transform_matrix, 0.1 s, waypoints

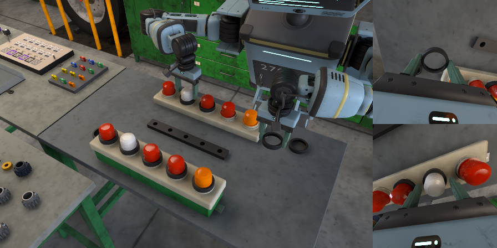R 335 -321 78, 0 0 -100, -18 -98 0, 70. L 471 57 113, 0 1 -100, -8 -100 -1, 63. Base. Camera 1153 146 816, -62 -36 -70, -47 88 -4
right matrix: 0.985 -0.175 -0.003 0.335 -0.175 -0.985 0.001 -0.321 -0.003 -0.001 -1.000 0.078; gripper: 0.070
left matrix: 0.997 -0.082 0.003 0.471 -0.082 -0.997 0.010 0.057 0.002 -0.010 -1.000 0.113; gripper: 0.063
base: 0.000 0.000 0.000

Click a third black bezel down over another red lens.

right matrix: 0.926 -0.377 0.001 0.367 -0.377 -0.926 0.004 -0.346 -0.001 -0.004 -1.000 0.156
left matrix: 0.996 -0.091 0.008 0.419 -0.091 -0.996 0.000 -0.026 0.008 -0.001 -1.000 0.126; gripper: 0.058
base: 0.000 0.001 0.000
